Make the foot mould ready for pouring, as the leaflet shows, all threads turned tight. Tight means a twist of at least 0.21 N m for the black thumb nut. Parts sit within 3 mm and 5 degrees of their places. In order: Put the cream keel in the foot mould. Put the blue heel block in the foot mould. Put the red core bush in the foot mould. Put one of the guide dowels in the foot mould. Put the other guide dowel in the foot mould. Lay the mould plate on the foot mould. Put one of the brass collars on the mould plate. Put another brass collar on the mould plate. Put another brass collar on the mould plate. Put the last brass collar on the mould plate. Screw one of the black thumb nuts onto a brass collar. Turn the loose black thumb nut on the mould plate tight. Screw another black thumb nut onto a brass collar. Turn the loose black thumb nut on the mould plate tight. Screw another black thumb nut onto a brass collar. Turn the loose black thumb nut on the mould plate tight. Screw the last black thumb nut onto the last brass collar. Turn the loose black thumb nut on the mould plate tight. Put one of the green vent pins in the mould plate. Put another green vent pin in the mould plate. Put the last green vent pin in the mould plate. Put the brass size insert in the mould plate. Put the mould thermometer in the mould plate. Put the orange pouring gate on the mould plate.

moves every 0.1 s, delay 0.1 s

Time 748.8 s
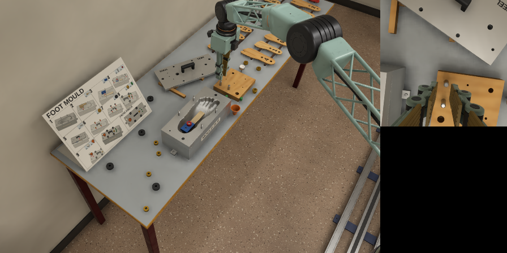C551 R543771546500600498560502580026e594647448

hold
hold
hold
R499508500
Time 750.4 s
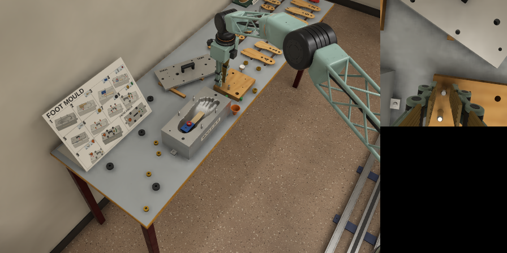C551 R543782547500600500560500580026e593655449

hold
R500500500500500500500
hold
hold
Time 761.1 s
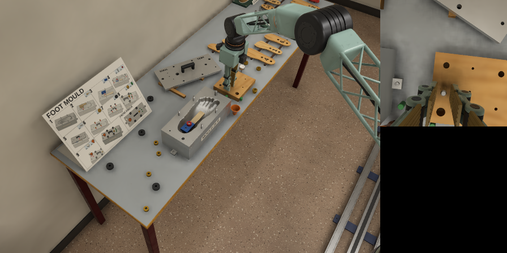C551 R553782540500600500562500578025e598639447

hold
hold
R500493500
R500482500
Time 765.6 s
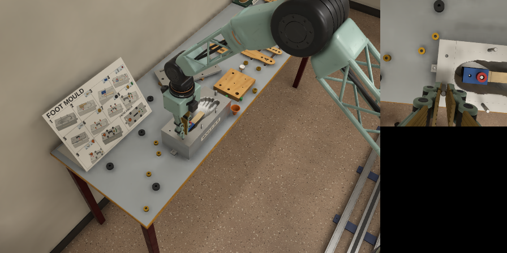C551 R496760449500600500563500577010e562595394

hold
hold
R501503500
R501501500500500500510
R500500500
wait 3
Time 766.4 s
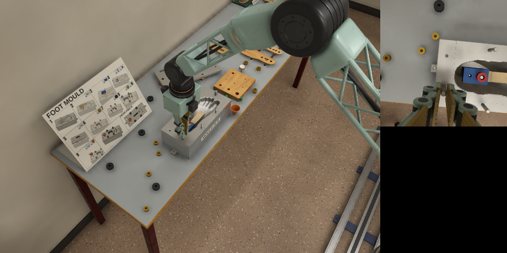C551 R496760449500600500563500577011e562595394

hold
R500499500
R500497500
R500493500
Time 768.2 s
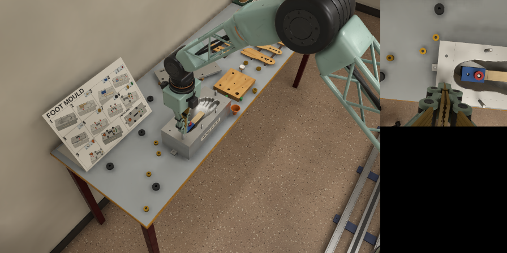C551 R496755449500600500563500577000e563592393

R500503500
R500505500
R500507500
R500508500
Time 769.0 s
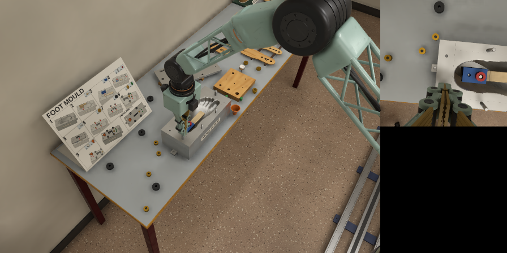C551 R496759449500600500563500577000e562594393

R500515500
R501514500
R501513499
R501513499
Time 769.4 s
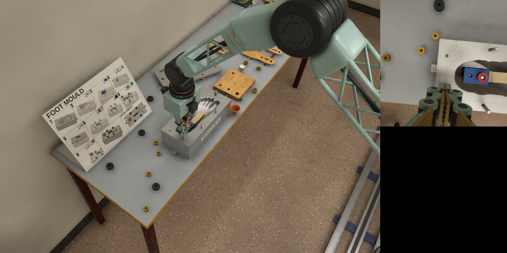C551 R496761449500600500563500577000e561596394

hold
hold
R501502499
R501491503
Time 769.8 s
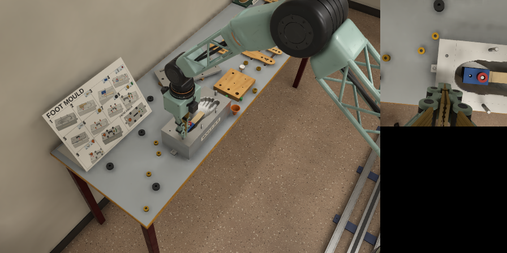C551 R496761449500600500563500577000e561595394

R499501501
hold
hold
hold
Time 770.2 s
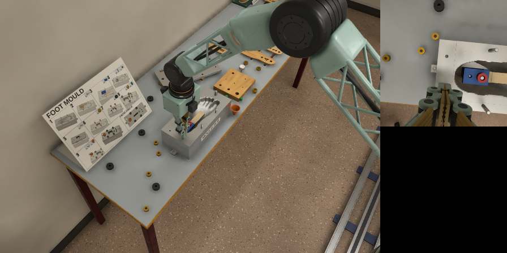C551 R496761450500600500563500577000e561596394

hold
R501491502
R501482507501499501500
R502481524501494501500
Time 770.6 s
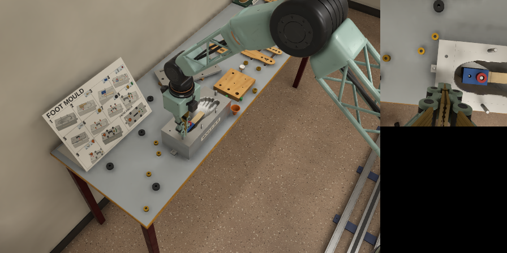C551 R496759450500600500563500577000e562595394

R502490541500489500500
R502500553499487499500
R503501556500486500500
R503501556501485501500
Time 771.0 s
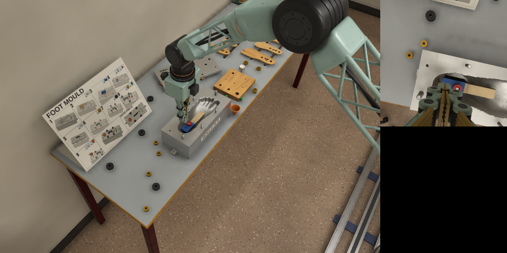C551 R497755467500600500551500586000e565598400

R504503556501485501500
R503504556501486500500
R503504556502486500500
R503505557502485501500
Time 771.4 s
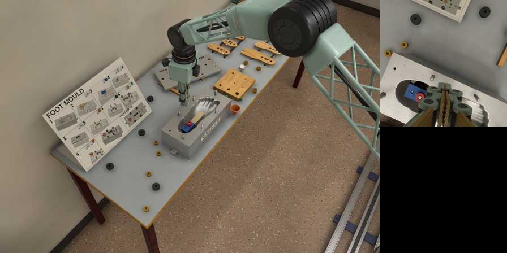C551 R498756489500600499533501595000e567611413

R504505557502485501532
R503505557502486501500
R502506555502486501500
R502505548502488501500
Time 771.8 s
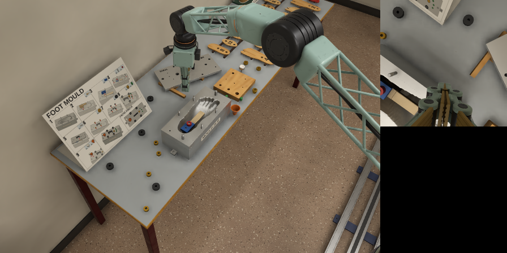C551 R499757512500600499512501599002e568630425

R502505541502490501500
R501505535502491501500
R501504525502494500500
R500503512502497500500
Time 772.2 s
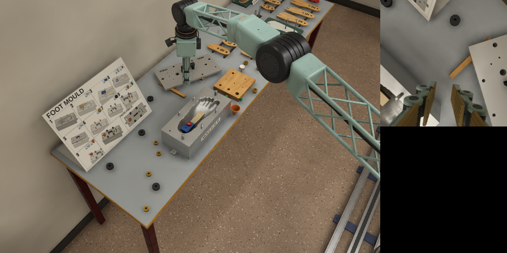C551 R500758528500600499498501600032e570653434

R498500502
hold
hold
R500501506501499500500
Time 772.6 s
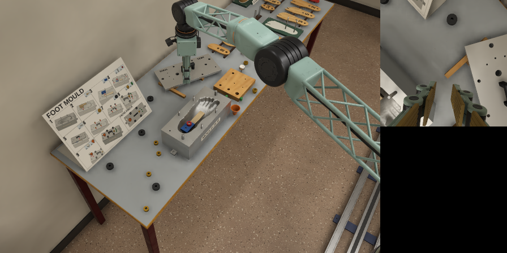C551 R500759529500600500496500600032e570658435

R500501514501497500500
R501503516500496500500
R502504509
hold
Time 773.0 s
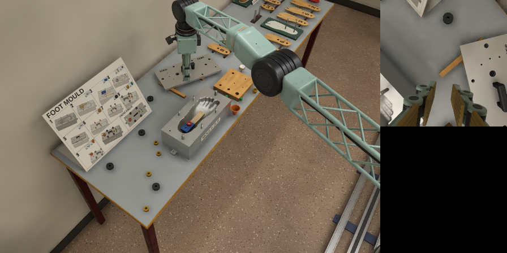C551 R500759534500600501492499600032e570671437

hold
hold
hold
R500499500
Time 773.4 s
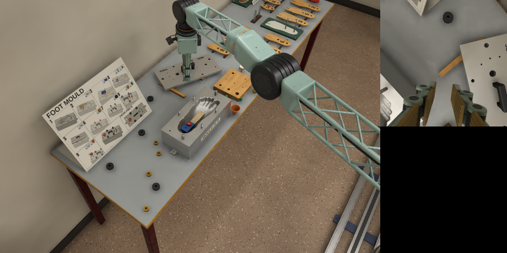C551 R500760534500600501492499600032e570675438

hold
hold
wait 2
R499500499 B500499500
B500498500
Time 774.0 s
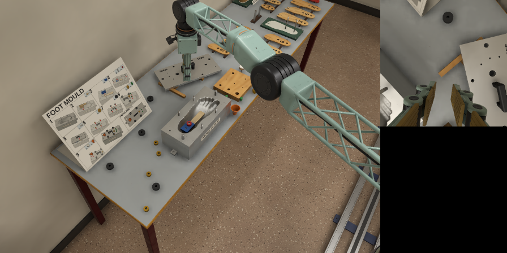C551 R500759534500600501492499600032e570676438

R498500498 B500497500
R498500498 B500497500
R498500497 B500497500
R498500497 B500497500
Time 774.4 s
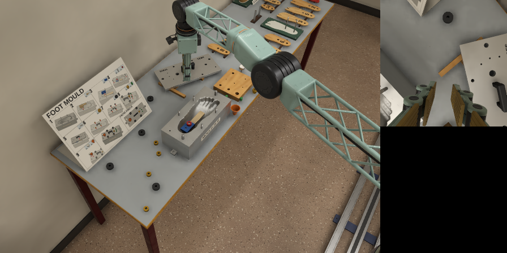C551 R500759534500600501492499600032e570674438

R497499496 B500496500
R496500496 B500495500
R496500496 B500494500
R496500495 B500494500
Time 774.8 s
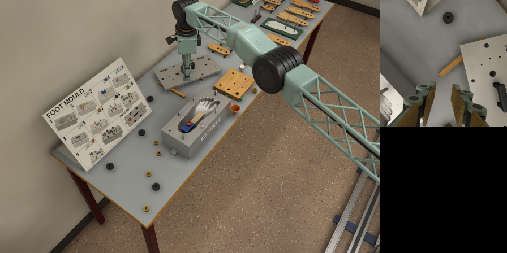C551 R500759534500600501492499600032e570669439

R496500494 B500493500
R495499494 B500493500
R495499494 B500492500
R495500493 B500492500
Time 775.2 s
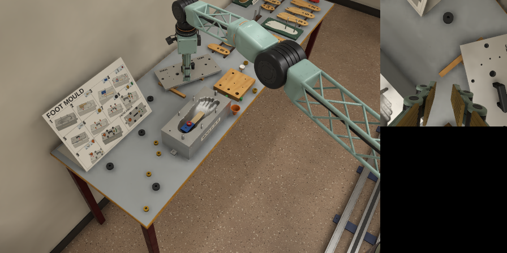C551 R500759534500600501492499600032e571664439

R495500493 B500491500
R494500493 B500491500
R494500492 B500490500
R494499492 B500489500
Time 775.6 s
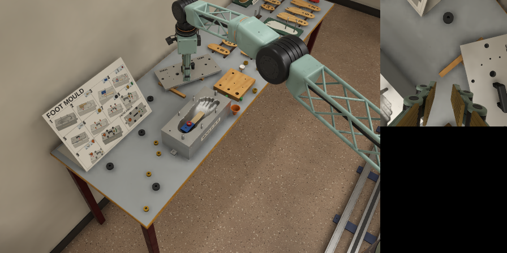C551 R500760534500600501492499600032e572660441

R493499491 B500489500
R492500491 B500489500
R492501489 B500489500
R492500490 B500488501
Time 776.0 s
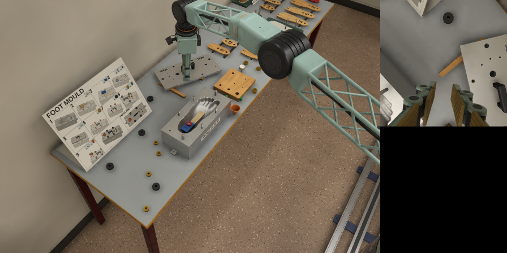C551 R500760534500600501492499600032e573657442

R493499490 B500487500
R492499490 B500487500
R492499489 B500486500
R491501488 B500486500
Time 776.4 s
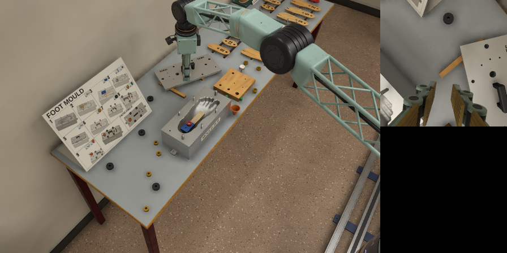C551 R500759534500600501492499600032e574653444

R491500488 B500486500
R491500488 B500486500
R490499488 B500485500
R491500488 B500484500
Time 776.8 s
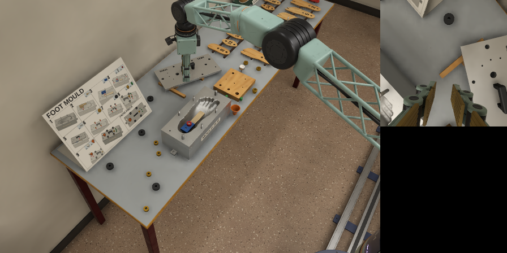C551 R499759533500600501492499600032e575650446

R491500488 B500484500
R490500487 B500484500
R489500486 B500484500
R490500486 B500483501
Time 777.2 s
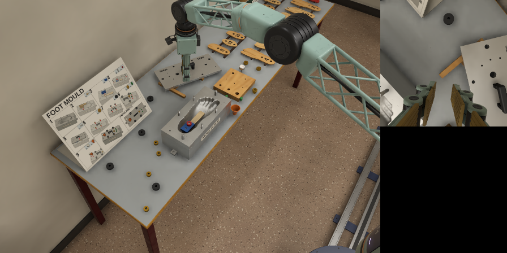C551 R499759533500600501492499600032e577647448

R490500487 B500483501
R489499486 B500483500
R489500486 B500483500
R489499485 B500482500
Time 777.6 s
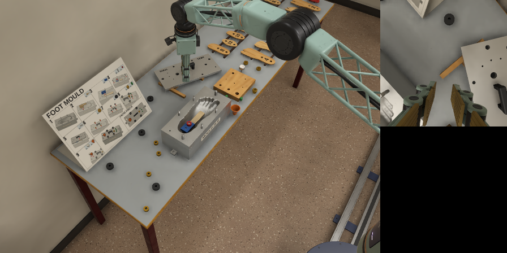C551 R499760533500600501492499600032e578645450

R489500486 B500482500
R489500486 B500482500
R489501485 B499482500
R488500484 B499482500
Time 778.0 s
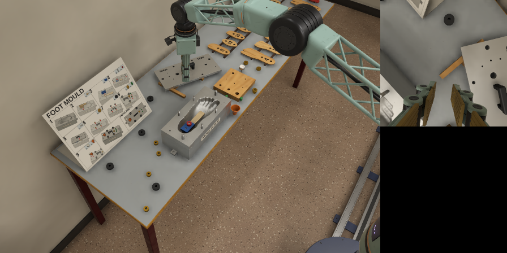C551 R499759533500600501492499600032e580643452

R489499484 B500482500
R488500486 B501481500
R489500485 B500481500
R488500485 B499481500
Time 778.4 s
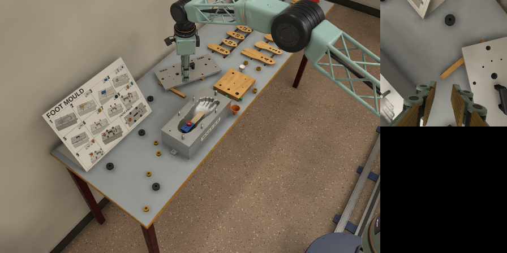C551 R499759533500600501492499600032e582641455

R488500484 B500481500
R488500485 B501481501
R488500485 B500481500
R489499484 B499481500
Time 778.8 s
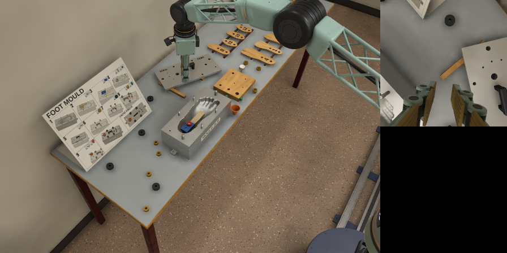C551 R498760532500600501492499600032e584640457

R488499484 B500481500
R488501485 B500481500
R488500485 B500481500
R489500485 B500481500
